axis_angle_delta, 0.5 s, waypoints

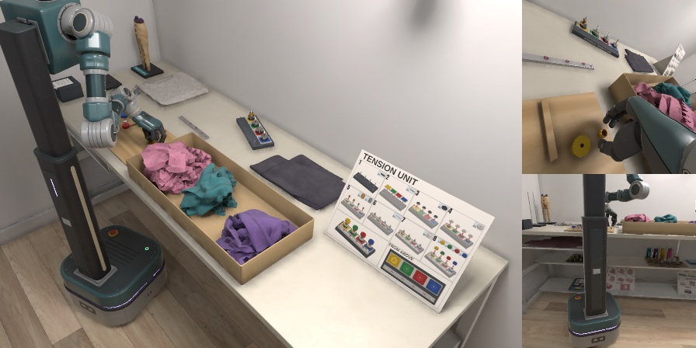R 217 -198 844, -1 0 -100, 33 -94 0, 28, tips 15 25 125, 23 68 125, 7 68 125, -10 40 66, -22 39 59. Base. Camera -909 -1329 1827, 70 39 -60, 49 -87 0

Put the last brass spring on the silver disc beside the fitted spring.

position: -0.2 -0.4 -2.1; rotation: 0.18 0.70 0.69 0.2; gripper: 2.8; thumb: 0.0 0.0 0.0; ring: 0.0 0.0 0.0; little: 0.1 0.0 0.0
base: 0.0 0.0 0.0
